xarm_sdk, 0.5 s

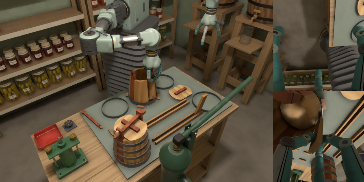R 376 -396 191, 2 -1 -100, 90 -44 2, 9, tips 0 -17 146, 8 7 144, -7 6 144. L 544 27 276, 0 0 -100, 0 -100 0, 142, tips 0 82 147, 71 -41 147, -71 -41 147. Base. Camera 742 -1198 856, -38 66 -65, 88 47 -4
right.set_servo_cartesian([375.6, -396.1, 190.8, 178.9, -0.2, 63.8])
right.set_gripper_position(53)
right.move_thumb(0.0, -16.7, 146.3)
right.move_index(8.4, 6.5, 144.2)
right.move_middle(-7.5, 6.5, 144.1)
left.set_servo_cartesian([543.8, 26.5, 276.2, -180.0, 0.1, 0.1])
left.set_gripper_position(850)
left.move_thumb(0.0, 82.0, 146.6)
left.move_index(71.1, -41.0, 146.5)
left.move_middle(-71.1, -41.0, 146.5)
base.move(0.0, 0.0, 0.0)

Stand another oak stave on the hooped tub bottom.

right.set_servo_cartesian([367.6, -401.3, 177.2, 179.1, -0.7, 64.3])
right.set_gripper_position(0)
right.move_thumb(0.0, -1.8, 138.6)
right.move_index(8.2, -3.3, 141.2)
right.move_middle(-8.2, -3.7, 141.4)
left.set_servo_cartesian([544.0, 26.7, 276.2, -180.0, 0.0, 0.2])
